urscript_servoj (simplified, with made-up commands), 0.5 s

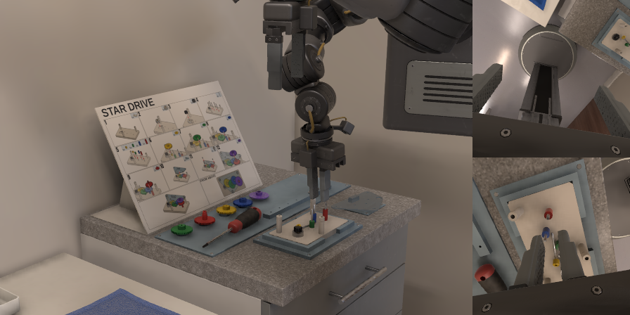R joints 79 36 -119 126 -71 -25 110, 333 -276 82, -4 -9 -100, -93 36 1, 18. L joints 119 5 -86 133 -74 25 -137, 314 36 394, 0 0 -100, 0 -100 0, 110. Torso joints 924. Camera -27 1119 593, 35 -89 -29, -93 -37 0
right: servoj([1.3792, 0.6299, -2.0754, 2.2028, -1.2435, -0.4417, 1.9177])
right: rq_move(214)
left: servoj([2.0714, 0.0842, -1.5033, 2.3244, -1.2873, 0.4301, -2.3913])
left: rq_move(0)
set_torso([0.924])

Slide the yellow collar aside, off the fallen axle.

right: servoj([1.3966, 0.2734, -2.1707, 1.8983, -1.2772, -0.2005, 2.1359])
left: servoj([2.0705, 0.0789, -1.5043, 2.3214, -1.2872, 0.4282, -2.3897])
set_torso([0.925])
